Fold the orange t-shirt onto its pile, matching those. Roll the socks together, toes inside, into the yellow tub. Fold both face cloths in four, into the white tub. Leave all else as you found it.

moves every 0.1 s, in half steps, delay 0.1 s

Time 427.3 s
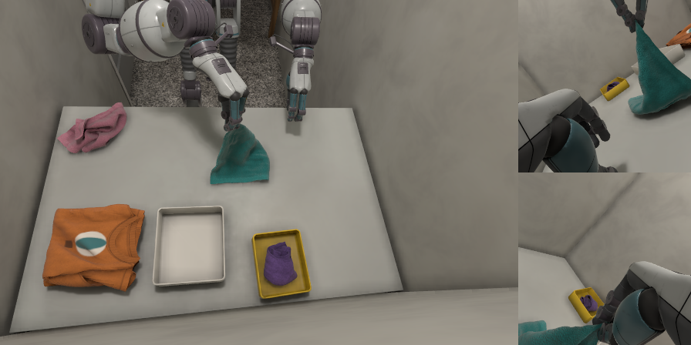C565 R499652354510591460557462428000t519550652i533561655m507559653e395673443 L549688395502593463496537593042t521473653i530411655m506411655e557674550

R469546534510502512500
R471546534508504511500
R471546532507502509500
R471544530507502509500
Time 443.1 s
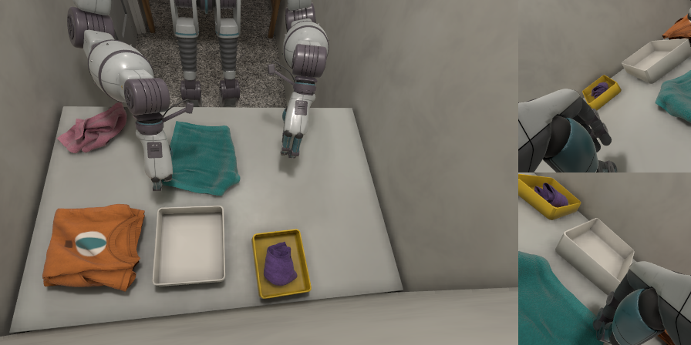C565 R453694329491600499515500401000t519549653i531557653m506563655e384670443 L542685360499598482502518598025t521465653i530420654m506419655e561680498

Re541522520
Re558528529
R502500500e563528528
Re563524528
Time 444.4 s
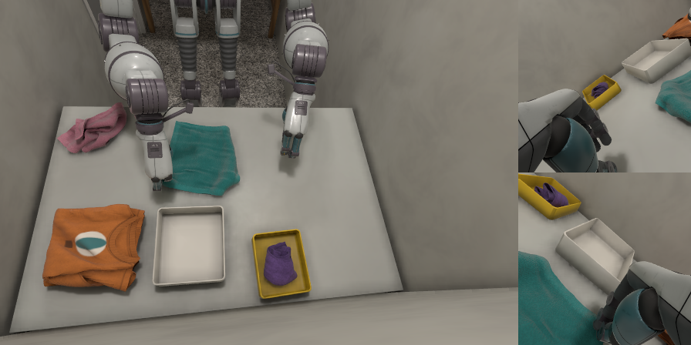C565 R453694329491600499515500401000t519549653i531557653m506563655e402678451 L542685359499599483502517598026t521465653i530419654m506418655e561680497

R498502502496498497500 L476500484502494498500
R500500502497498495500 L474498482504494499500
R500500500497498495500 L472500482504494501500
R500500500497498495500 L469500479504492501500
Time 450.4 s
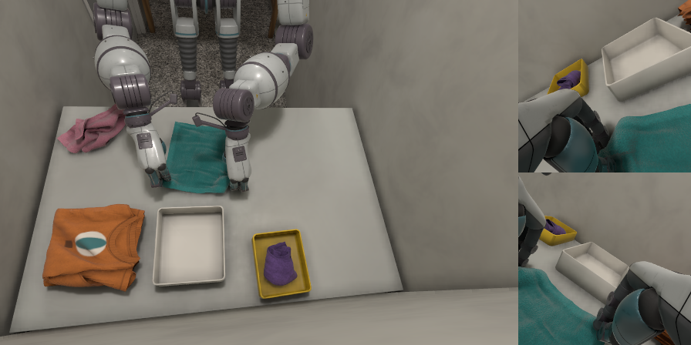C565 R453694330512597478521476405000t519549653i531557653m506563654e393681465 L503702336499600503468497595011t521459653i530426655m506429655e551671457

Lt500495500i500505500m500506500
L500506502t500495500i500505500m500506500
L500506502t500499500i500506500m500506500
Li500506499m500505499
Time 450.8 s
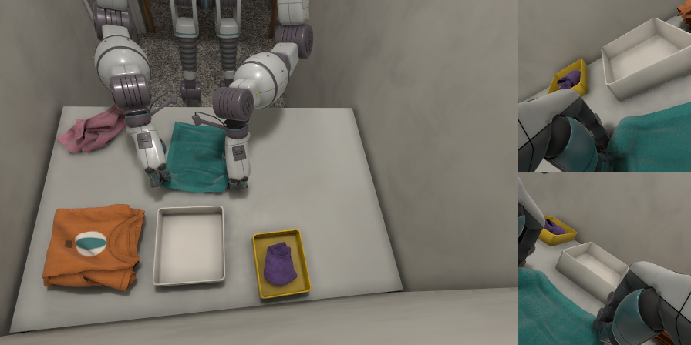C565 R453694330512597478521476405000t519549653i531557653m506563654e393681465 L503702336499600503468497595002t521456654i530431655m506435656e551671457

Li500507499
Lt501492498i500505498m500504498
Lt502482494i499511495m501507496
Lt503472490i499517492m501510495
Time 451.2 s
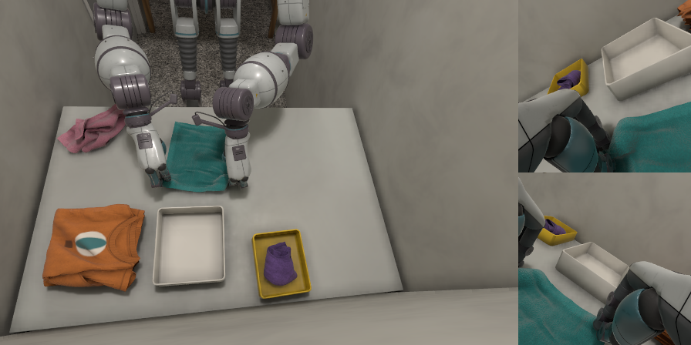C565 R453694330512597478521476405000t519549653i531557653m506563654e393681465 L503702336499600503468497595000t521456654i530434655m505438655e551671458

Lt503470489i499519492m501510495
hold
hold
hold
Le476512511
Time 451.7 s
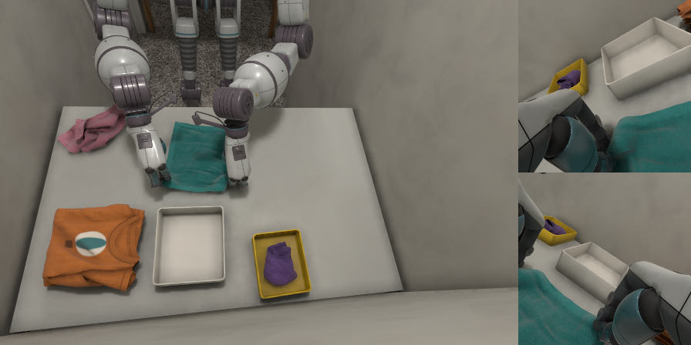C565 R453694330512597478521476405000t519549653i531557653m506563654e393681465 L503702337499600503468497595000t522454653i531434655m505441654e551671458

Le448522522
Le431528528
L498506502e425524527
Le423522527
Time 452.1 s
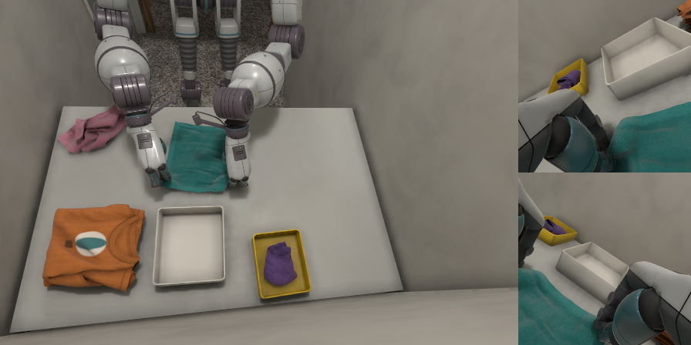C565 R453694330512597478521476405000t519549653i531557653m506563654e393681465 L503702336498600503468496595000t522454653i531434655m505442654e543675461

L498506500i498520491e421518525
Le420514522
Le437510517
L500506502
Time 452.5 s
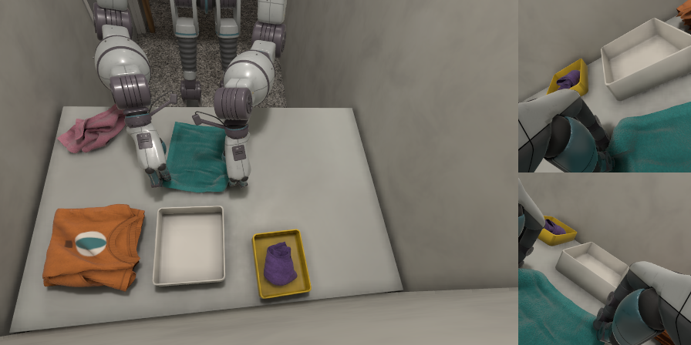C565 R453694330512597478521476405000t519549653i531557653m506563654e393681465 L503702336498600503468497595000t521454653i528433655m505441654e527678465

hold
hold
hold
hold
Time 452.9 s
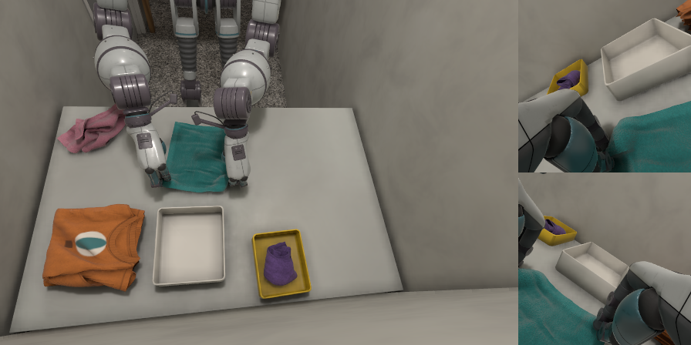C565 R453694330512597478521476405000t519549653i531557653m506563654e393681465 L503702336499600503468497595000t520454653i527433655m505441654e523679466

R500496500 L502498502500502500500e512500502
R502490500 L504486503498504500500e528500500
R504484501500502500500 L506472503494506501500e551498500
R506480503500504500500 L507460505492506501500e565494498
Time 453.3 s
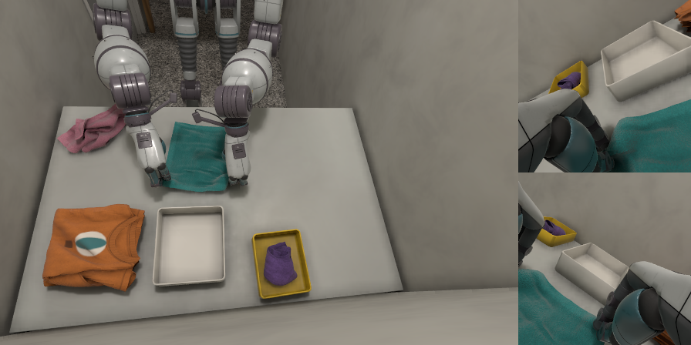C565 R453693330512597478521476405000t519549653i531557653m506563654e393681465 L503700337499600502470498595000t520454653i527433655m505441654e526679466

R505478505 L507454505492508501500e572490495
R503478505500504500500 L505456507492508501500e572488493
R502486502 L505468507493506503500e559488495
R502488500 L504476503495504503500e543490496
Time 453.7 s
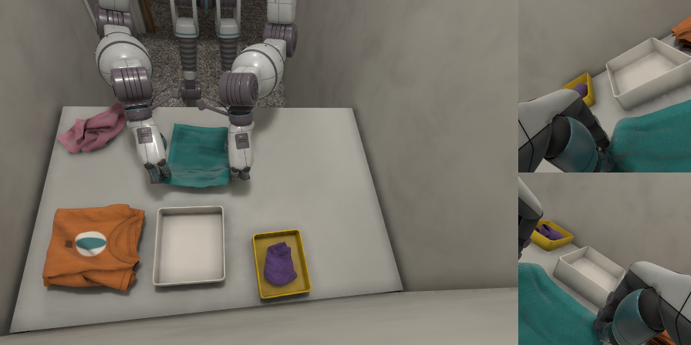C565 R454688330512597478518476405000t519549653i531557653m506563654e395681464 L504691338499600495475504597000t520453653i527433655m505441654e539677465

R502492500 L502484500498504502500e523494495
Le509498497
hold
hold
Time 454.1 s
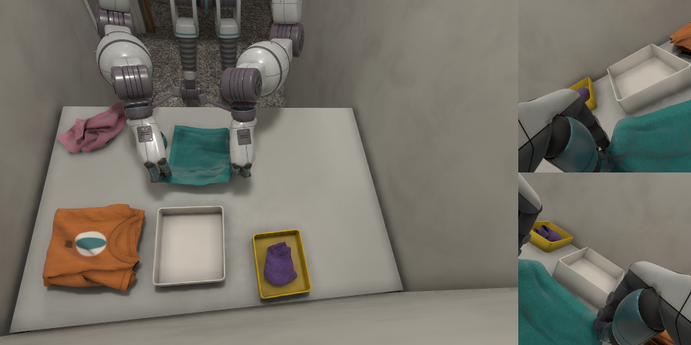C565 R454687331511597478518476405000t519549653i531557653m506563654e395681464 L504689338498600494477505597000t520453653i527433655m505441654e545676465

hold
hold
hold
R500494502 L502492502498500500500e514496500
R502486502498502500500 L504484503496500499500e526494500
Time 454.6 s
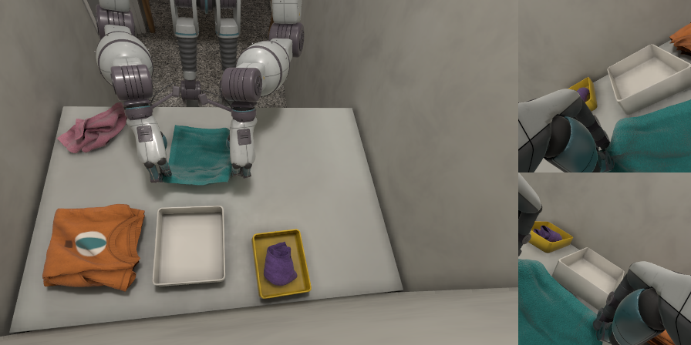C565 R454687331511597478518476405000t519549653i531557653m506563654e395681464 L504688338498600494477505597000t520453653i527433655m505441654e545676465

R504480503 L507478505494502501500e528494504
R505480505500502500500 L507478505494502501500e519500509
R503474505500502500500 L507474505492502501500
R503472505498502498500 L507470505490502500500
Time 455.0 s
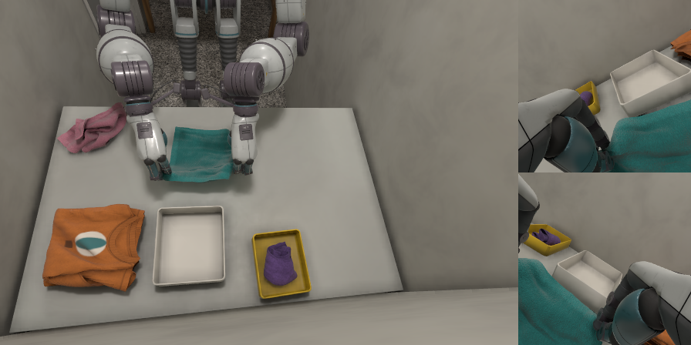C565 R455684331511597477517475405000t519549653i531557653m506563654e396681464 L505685339497599490478509597000t520453653i527433655m505441654e550675465

R503468505498502498500 L507466507490504500500
R505464507 L509462509488504500500
R507458507498504500500 L511458510488504500500
R507456509e496496485 L512454512486504500500
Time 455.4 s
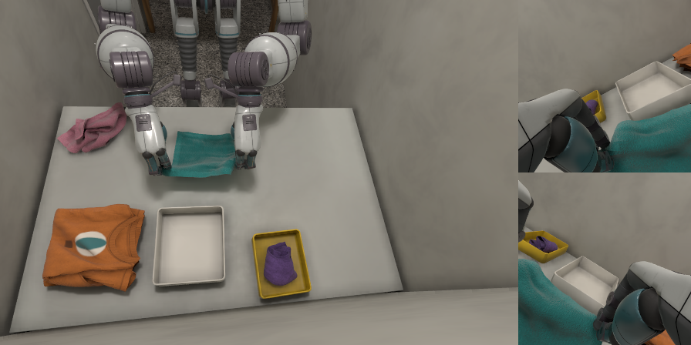C565 R455677332512596476515474405000t519549653i531557653m506563654e397681462 L507678340497598483480516597000t520453653i527433655m505441654e553675467

R509450509498504498500e477488476 L512450512486506500500
R507448509498504498500e480488475 L512448512484506502500
R507446509494504499500e496494485 L512446512486502500500
R510448512492502499500 L512446514488500500500i502522491
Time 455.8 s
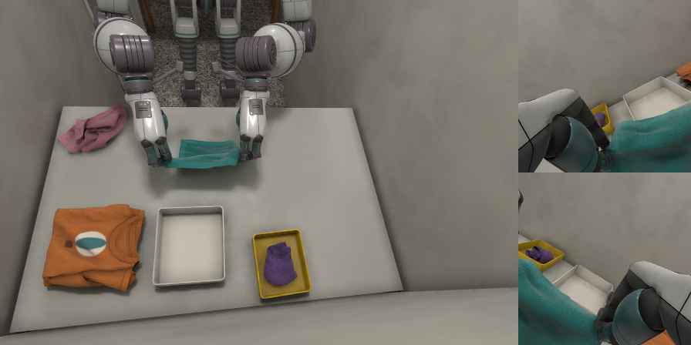C565 R457667334512596474512472405000t519549653i531557653m506563654e395679459 L509667342496596473483526595000t521453653i527432655m505441654e557675471

R512444512488500498500 L510442514488498498500
R510446512488500498500 L510446512488498498500
R508450511490502499500 L508450511490500499500i491517493
R506450511490502499500 L510450512490500499500i490515493e516494498
